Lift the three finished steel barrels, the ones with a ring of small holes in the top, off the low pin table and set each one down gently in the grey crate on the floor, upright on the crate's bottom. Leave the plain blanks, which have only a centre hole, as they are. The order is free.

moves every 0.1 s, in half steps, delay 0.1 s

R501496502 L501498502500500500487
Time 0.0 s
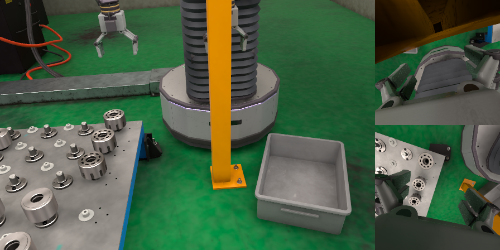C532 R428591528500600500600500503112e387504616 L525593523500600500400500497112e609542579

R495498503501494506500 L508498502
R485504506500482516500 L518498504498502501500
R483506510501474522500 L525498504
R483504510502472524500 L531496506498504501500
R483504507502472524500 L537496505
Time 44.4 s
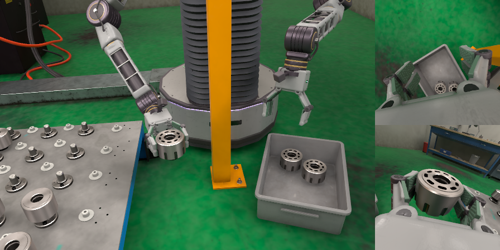C532 R478636445539513409408500460087e412565565 L560623454481594472418500557099e627565557

R592486501499464498500 L409472475498514501500
R596484504499464498500 L415478479498512501500
R603484505497462499500 L431482488498508501500
R606484505497464499500 L456486495500504500500
R610484505499464498500 L480492497
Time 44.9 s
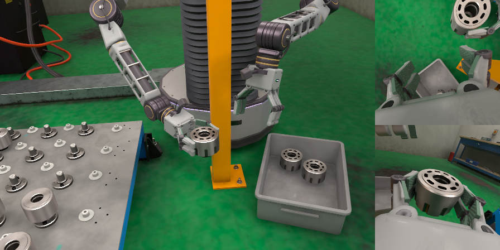C532 R504636447569513429428499431087e419560550 L538618448478594474424500565099e611563545

R613484506499466498500 L496496500498502501500
R606486505499472498500
R600486506499476498500 L501496502
R575486504499484498500
R549488502499492498500
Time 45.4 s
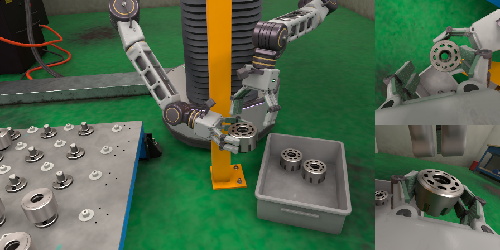C532 R532635449586513451450500413087e439557536 L536618447478594474425500566099e609563544

R522490502
hold
R497488499498500501500
hold
R500488500499500498500
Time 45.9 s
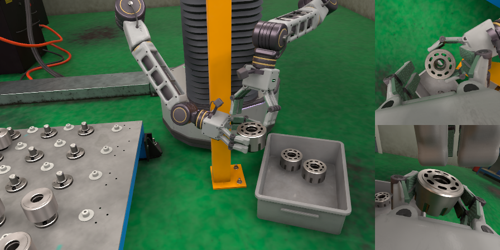C532 R537635449587513453452499412087e444557535 L536618447477594474425500566099e609563544

hold
R499488503
hold
R499490503498500497500
L500496504
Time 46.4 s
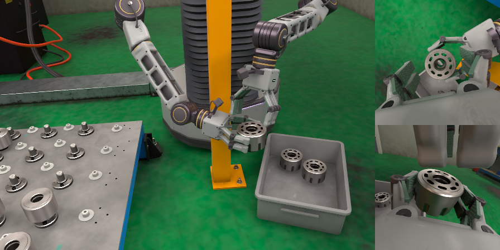C532 R537635449587513453452500412087e444557534 L536618447477594474425500566099e609563544

R501490502
hold
hold
L500498500
L496516500499498498500
L492536498496496497500
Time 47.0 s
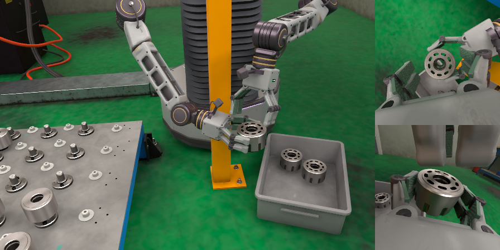C532 R537635449587512453452500412087e444557535 L536618448477594474425500566099e609563545

L492544498e482502496
L495540496
L497528495499500498500
L497522499
L500508500
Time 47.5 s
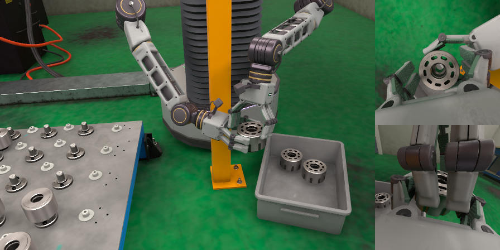C532 R537635449587512453452500412087e444557535 L535629446480594473424502565099e605564544

hold
hold
L500496500498500501460
L500496500498500501460
L501496502500500500460
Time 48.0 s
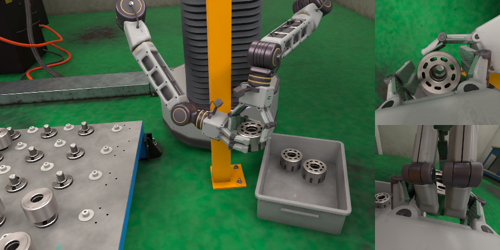C532 R537635449587512453452500412087e444557535 L534631446480594472424502565093e604564544

L499494503500500500460
L499494503500500500490
L499490503500500500490
L499486503500500500490
hold
L497488502
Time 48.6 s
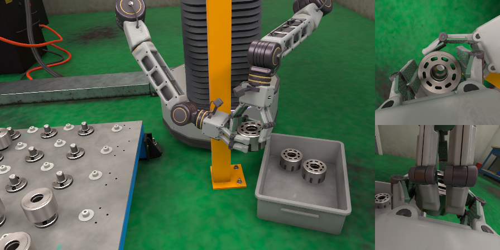C532 R537635449587512453452500412087e444557535 L535630446480594472424503564087e605564544

hold
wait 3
R499490503
hold
hold
hold
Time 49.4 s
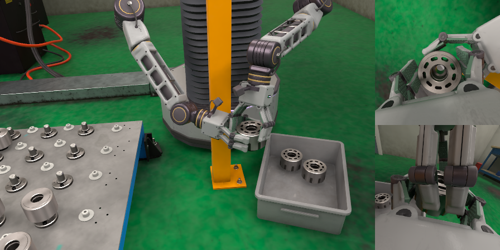C532 R537634449587512453452500412087e443557535 L535630446480594472424503565087e604564544

R501498502500500500525
hold
R501496502
hold
hold
R489502509
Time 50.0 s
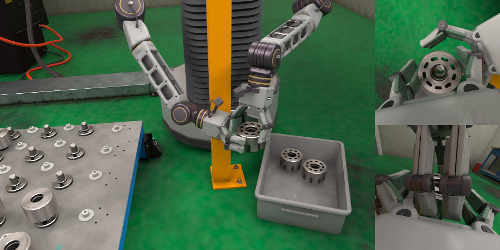C532 R537634448587512453452500412112e444557534 L534631446480594472424503564087e604564544

R477504513
R459506521
R441506530
R423506534500504500500 L510484501503498501500
R409506534500510500500 L524486503504498503500
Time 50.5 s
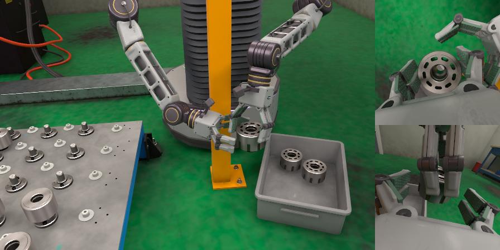C532 R528636452587512452452500412112e436557537 L534631446480594472424503565087e604564544

R399506528500518500500 L544490505504498503500
R397502516498524501500 L560486510501496502500
R404500505497524499500 L572494519500492500500
R417496498499522498500 L583510530502490499500
R435498497500516500500 L585528542502488499500
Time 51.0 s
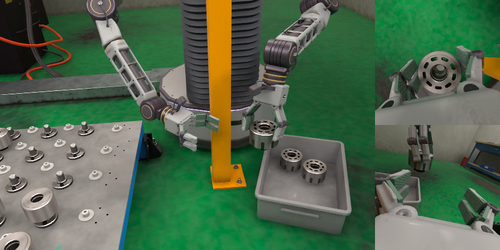C532 R502638458577513438438499422112e416556548 L547631448478594472421500561087e613565549

R455496497500508500500 L579530548500486500500
R476496497499504498500 L572534556502486499500
L567538559502486499500
R498496501 L562544562502486499500
L554548564502486499500
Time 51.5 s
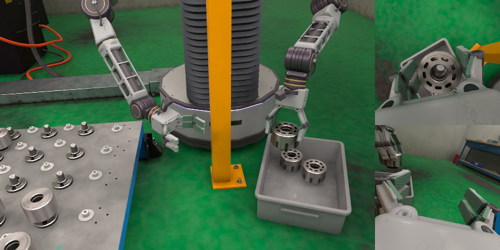C532 R491638457572512432431500427112e412556552 L567643461482594470414500551087e628569564

L544550563501486497500
L536554560501488497500
L527556553502490499500
L519550542
L511536528502496499500
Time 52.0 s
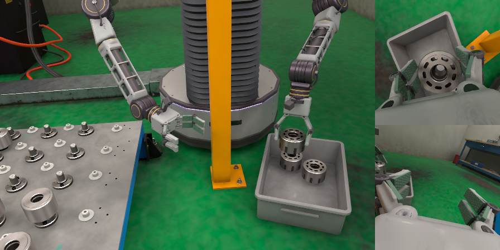C532 R491638457572512432431500427112e412556552 L579661477486594468408500540087e633572578

L503522517502496499500
L500506509
hold
hold
hold
